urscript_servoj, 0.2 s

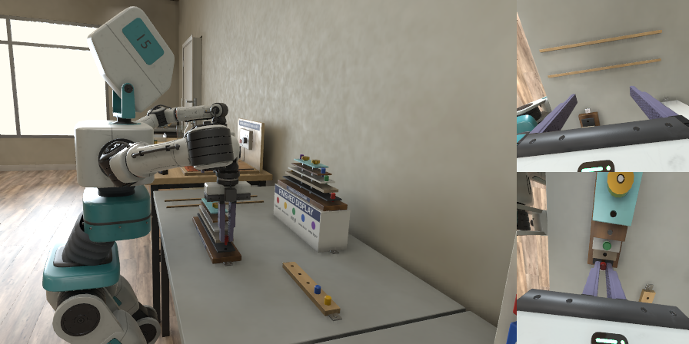R joints 120 60 -118 132 -80 80 -17, 332 -239 76, 0 -1 -100, 100 -9 0, 15. L joints 114 50 -99 96 -74 98 -50, 470 269 178, 0 0 -100, 100 -9 0, 128. Torso joints 303. Base. Camera -3 -1174 477, 41 89 -20, 91 -41 4
servoj([2.1011, 1.0553, -2.0583, 2.3064, -1.3921, 1.3998, -0.3051]) # right
rq_move(226) # right
servoj([1.9872, 0.8755, -1.7287, 1.6711, -1.2936, 1.7048, -0.8683]) # left
rq_move(0) # left
set_torso([0.303])
set_base([0.000, 0.000, 0.0000])

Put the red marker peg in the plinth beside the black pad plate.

servoj([2.0702, 1.0531, -2.0706, 2.3108, -1.4293, 1.3719, -0.2945]) # right
rq_move(255) # right
servoj([1.9870, 0.8757, -1.7287, 1.6704, -1.2934, 1.7046, -0.8694]) # left
set_base([0.000, 0.000, 0.0001])
